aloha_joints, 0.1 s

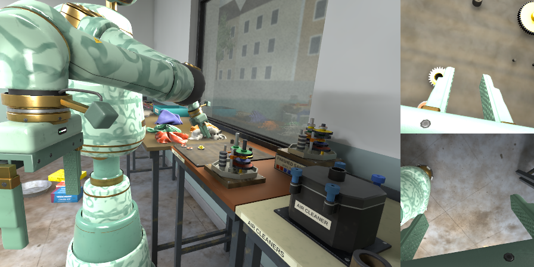R joints 70 14 97 117 67 123 6, 141 -580 165, 0 0 -100, 0 -100 0, 110. L joints 52 52 -80 124 60 -105 -51, 414 246 92, 46 19 -87, 37 -93 0, 35. Torso joints 442. Base. Camera 322 -858 338, 5 98 -21, 100 -4 6
[0.901, 0.906, -1.401, 2.159, 1.042, -1.837, -0.898, 0.32, 1.225, 0.252, 1.691, 2.049, 1.176, 2.150, 0.099, 1.00, 0.442, 0.000, 0.000, 0.000]

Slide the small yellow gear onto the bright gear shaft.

[0.835, 0.999, -1.424, 2.147, 0.908, -1.676, -0.969, 0.32, 1.224, 0.252, 1.690, 2.048, 1.177, 2.150, 0.101, 1.00, 0.442, 0.000, 0.000, 0.000]
